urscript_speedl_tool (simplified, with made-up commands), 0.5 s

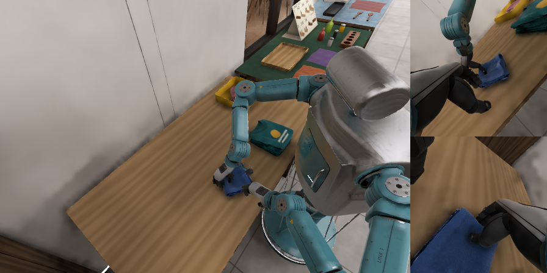R 35 894 492, 18 98 6, -94 19 -29, 25, tips 15 27 124, 21 67 125, 4 67 125. L 143 813 372, -9 99 11, 64 14 -76, 47, tips 15 -16 124, 21 -78 125, 4 -78 125. Base. Camera 1719, -5 75 66, 100 7 0

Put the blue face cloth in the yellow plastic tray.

right: speedl(in_tool([0.000, -0.002, -0.010, -0.37, 0.00, 0.00]), a=5)
right: rq_move(184)
right: set_thumb([0.001, -0.003, 0.000])
right: set_index([0.000, 0.000, 0.000])
right: set_middle([0.000, 0.000, 0.000])
left: speedl(in_tool([0.000, 0.000, 0.000, 0.00, 0.00, 0.00]), a=5)
left: rq_move(130)
left: set_thumb([0.000, 0.000, 0.000])
left: set_index([0.000, 0.000, 0.000])
left: set_middle([0.000, 0.000, 0.000])
set_base([0.000, 0.000, 0.000])
